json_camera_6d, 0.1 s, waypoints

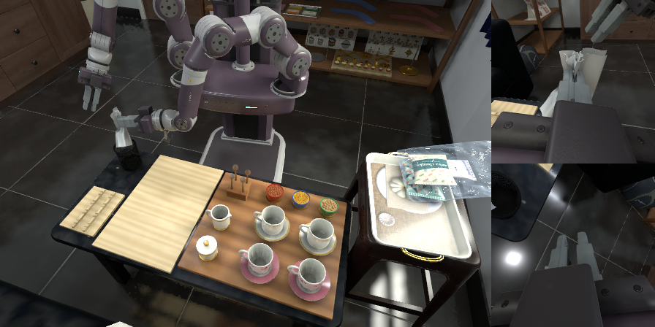R -542 -198 1014, -33 91 25, -79 -12 -59, 15. L -415 -141 981, -98 1 18, 15 -52 84, 3. Base. Camera 822, -1 -69 -73
{"right": {"position": [-0.542, -0.198, 1.014], "rotation": [0.511, 0.392, -0.765, -0.795, -0.122, -0.594], "gripper": 0.015}, "left": {"position": [-0.415, -0.141, 0.981], "rotation": [-0.100, -0.853, -0.513, 0.147, -0.522, 0.840], "gripper": 0.003}, "base": [0.000, 0.000, 0.000]}

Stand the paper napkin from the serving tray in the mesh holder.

{"right": {"position": [-0.542, -0.199, 1.014], "rotation": [0.511, 0.389, -0.766, -0.796, -0.122, -0.593], "gripper": 0.015}, "left": {"position": [-0.420, -0.128, 1.009], "rotation": [-0.101, -0.852, -0.513, 0.147, -0.523, 0.840], "gripper": 0.003}, "base": [0.000, 0.000, 0.000]}
